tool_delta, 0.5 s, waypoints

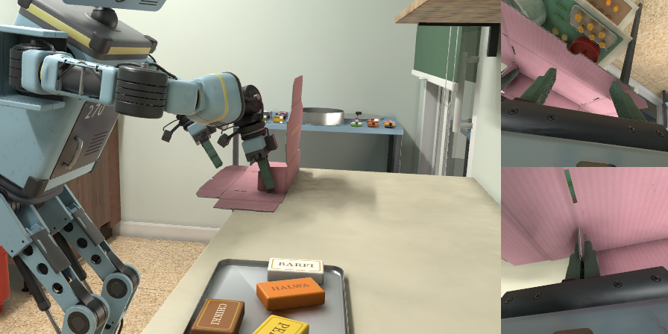R 53 320 1307, 33 94 -6, 18 -1 98, 2. L -86 309 1490, 53 83 -19, -6 25 97, 85. Base. Camera 1168, 0 21 98, 100 -2 0

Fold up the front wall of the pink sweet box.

R502500504499501500498 L525505494508505422500 B500500500
